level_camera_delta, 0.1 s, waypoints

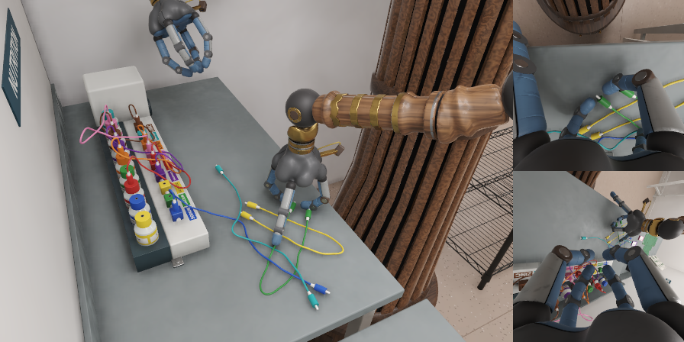R -157 437 979, 46 76 -46, -13 -45 -88, 28, tips 0 -24 179, 24 0 179, 0 24 179, -24 0 179. L 104 702 730, 0 100 -1, 93 0 -37, 26, tips 0 23 163, 145 0 159, 0 -23 163, -146 0 158. Base. Camera 1562, 0 63 78, 100 -1 0

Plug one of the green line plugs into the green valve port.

R500499500501500502501i500500500m500500500r501500500 L500500500500499500485t500491500i502500499m500508500r500500499 B500500501
